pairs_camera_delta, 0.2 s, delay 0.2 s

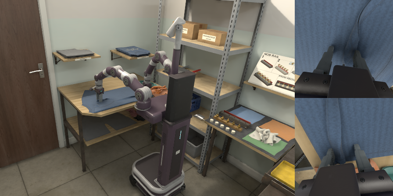R -8 -47 2238, -6 90 43, -62 -37 69, 50. L -462 14 2042, -6 90 43, 62 38 -69, 50. Base. Camera 1744, 6 -90 -43

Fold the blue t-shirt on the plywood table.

R: position x=-9 y=-8 z=+10 | L: position x=-9 y=-9 z=+8 rotation rx=+4.8 ry=-1.5 rz=+3.0 | base forward=+0 left=+0 turn_left=+0.0
